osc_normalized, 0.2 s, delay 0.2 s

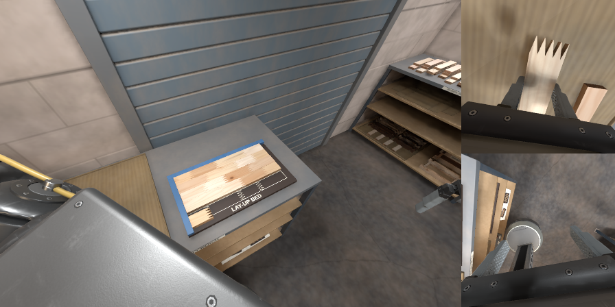R 506 -329 339, 0 0 -100, 0 -100 0, 110. L 42 580 71, 0 0 -100, 85 -52 0, 47. Base. Head 29 49. Camera 119 39 749, 58 32 -75, 48 -88 0

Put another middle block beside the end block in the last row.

[0.000, 0.000, 0.000, 0.000, 0.000, 0.000, -1.00, 0.127, -0.122, -0.003, -0.005, -0.005, 0.134, 0.40, 0.000, 0.000, 0.000, 0.000, 0.000]
